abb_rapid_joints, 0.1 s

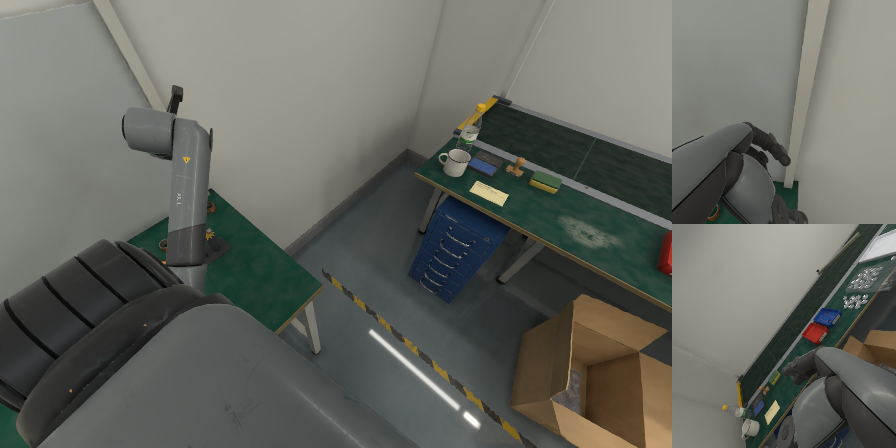R joints -21 44 36 129 -107 53 -93, 487 -316 438, 63 76 -20, 68 -65 -34, 96, tips 17 -13 122, 29 106 123, 6 107 125, -18 107 121. L joints -3 20 42 116 -2 -84 83, 376 672 289, 61 11 -78, 29 -95 9, 35, tips 17 -11 124, 27 -81 125, 6 -44 75, -13 -40 67. Torso joints 768. Base. Head 35 52. Camera 112 43 716, 51 35 -79, 57 -82 0
T_ROB_R: MoveAbsJ [-20.9,44.1,36.4,128.7,-107.1,53.1,-93.0], vmax, fine, tool0;
T_ROB_R: g_MoveTo 96.0;
T_ROB_R: Set_thumb [16.8,-12.7,121.9];
T_ROB_R: Set_index [29.1,106.0,123.5];
T_ROB_R: Set_middle [5.6,107.0,124.6];
T_ROB_R: Set_ring [-18.0,106.8,121.1];
T_ROB_L: MoveAbsJ [-3.5,20.1,42.5,116.0,-2.0,-83.8,83.2], vmax, fine, tool0;
T_ROB_L: g_MoveTo 35.2;
T_ROB_L: Set_thumb [17.0,-11.0,123.7];
T_ROB_L: Set_index [26.7,-81.5,124.9];
T_ROB_L: Set_middle [5.6,-44.0,74.6];
T_ROB_L: Set_ring [-13.1,-40.1,66.6];
Set_torso [768.1];
Set_base [0.0,0.0,0.0];
Set_head [34.6,52.1];

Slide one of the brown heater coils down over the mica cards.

T_ROB_R: MoveAbsJ [-20.8,44.3,36.4,128.6,-107.1,53.2,-92.8], vmax, fine, tool0;
T_ROB_L: MoveAbsJ [-4.9,14.5,41.0,109.9,-10.9,-74.9,91.0], vmax, fine, tool0;
T_ROB_L: g_MoveTo 35.6;
T_ROB_L: Set_thumb [17.1,-10.6,123.6];
T_ROB_L: Set_index [26.5,-81.6,124.9];
T_ROB_L: Set_middle [5.6,-44.0,74.7];
T_ROB_L: Set_ring [-13.2,-40.6,66.3];
Set_base [0.2,0.0,0.0];
